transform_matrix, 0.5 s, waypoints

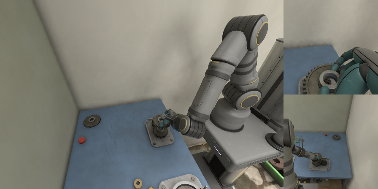R 371 -66 114, 49 -40 -77, -62 -78 1, 19, tips 13 17 91, 14 59 92, 5 38 53. Base. Camera 554 322 586, -18 -78 -60, -97 23 -1
matrix: 0.610 -0.620 0.495 0.371 -0.476 -0.785 -0.396 -0.066 0.634 0.006 -0.774 0.114; gripper: 0.019; thumb: 0.013 0.017 0.091; index: 0.014 0.059 0.092; middle: 0.005 0.038 0.053
base: 0.000 0.000 0.000

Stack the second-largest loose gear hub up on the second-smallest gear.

matrix: 0.623 -0.597 0.505 0.371 -0.462 -0.803 -0.377 -0.065 0.631 0.002 -0.776 0.084; gripper: 0.004; thumb: 0.015 0.031 0.086; index: 0.017 0.044 0.085; middle: 0.005 0.037 0.053
